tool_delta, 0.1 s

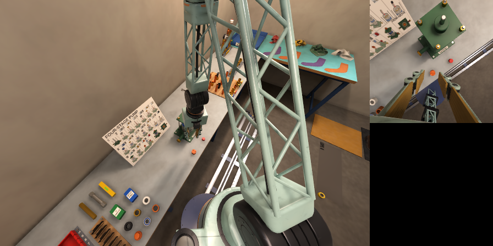R 49 755 437, -1 100 1, 98 0 21, 50. Base. Head -2 55. Camera 1761, 0 82 58, 100 0 0

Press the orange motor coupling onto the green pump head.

R476510547500499513500 B500500500
